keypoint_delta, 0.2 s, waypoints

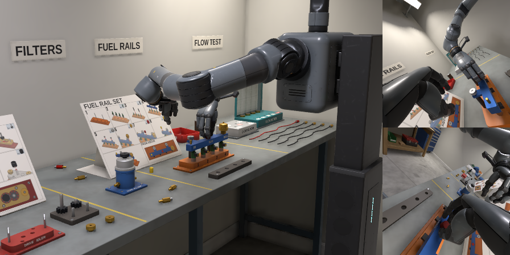R 72 422 1826, 0 100 0, -47 0 -88, 22, tips 17 29 123, 26 69 124, 6 66 124, -13 40 67. L -78 337 1741, 14 89 44, -28 46 -85, 33, tips 17 -22 123, 26 -71 125, 6 -71 125, -13 -40 67. Base. Camera 544, 0 21 98, 100 0 0

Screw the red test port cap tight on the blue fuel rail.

R499500502489501494513500500t500504500i500498500m500495500r500500500 L498500500500503496504498504t501501501i500500500m500500500r500500498 B500500500
